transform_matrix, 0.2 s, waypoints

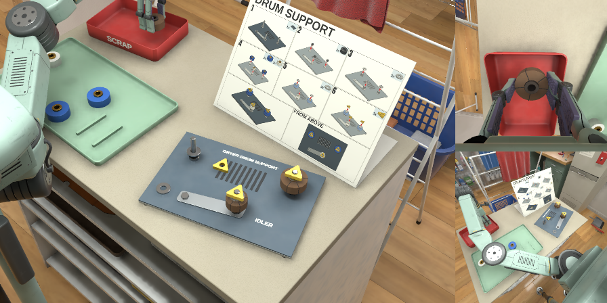R 814 219 85, 0 0 -100, -99 -17 0, 55. Base. Camera -75 -801 980, 52 44 -73, 65 -76 0
matrix: 0.166 -0.986 -0.001 0.814 -0.986 -0.166 -0.003 0.219 0.003 0.002 -1.000 0.085; gripper: 0.055
base: 0.000 0.000 0.000

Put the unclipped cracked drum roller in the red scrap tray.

matrix: 0.168 -0.986 0.003 0.817 -0.986 -0.168 0.001 0.219 -0.001 -0.003 -1.000 0.078; gripper: 0.046
